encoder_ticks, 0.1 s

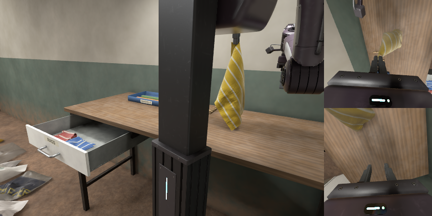R joints 0 5 -24 117 10 -115 -74, 397 -110 1068, 0 0 -100, 100 -3 0, 37. L joints 133 22 -104 144 -74 11 121, 326 91 1250, 34 9 -94, -94 -1 -34, 2. Torso joints 944. Base. Camera -516 -378 1202, 62 73 -28, 76 -65 0
2045,2102,1780,3379,2163,737,1211,37,3565,2302,864,3686,1202,2177,3419,2,944,0,0,2048

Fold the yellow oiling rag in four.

2045,2102,1780,3380,2163,736,1211,37,3566,2303,865,3687,1202,2177,3420,0,944,0,0,2048
